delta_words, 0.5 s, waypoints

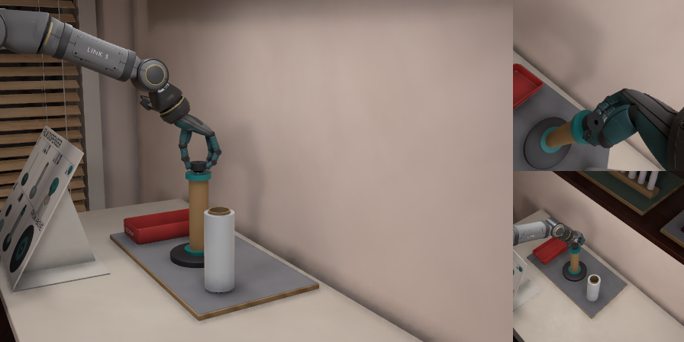R -123 255 1193, -1 100 -1, 92 2 39, 28, tips 13 19 104, 18 60 105, 3 59 105. Base. Camera 1241, 0 22 98, 100 -1 0

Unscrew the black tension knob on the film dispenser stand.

R right 1 up 2 tipaway 1 ccw 58 close 15t501515496i500489498m501496499 B500500500
